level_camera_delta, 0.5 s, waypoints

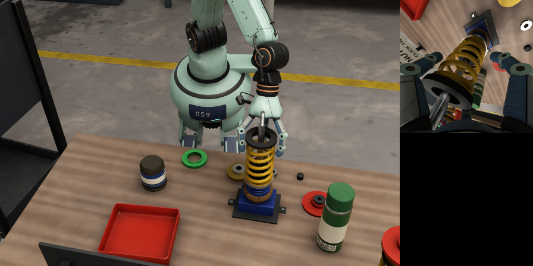R 137 857 933, -10 92 -39, 95 20 25, 99, tips 0 -57 147, 50 29 147, -50 29 147. Base. Camera 1097, -3 65 76, 100 4 0

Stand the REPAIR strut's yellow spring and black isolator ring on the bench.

R500500500500500500472t500506500i485491500m512493500 B500500500
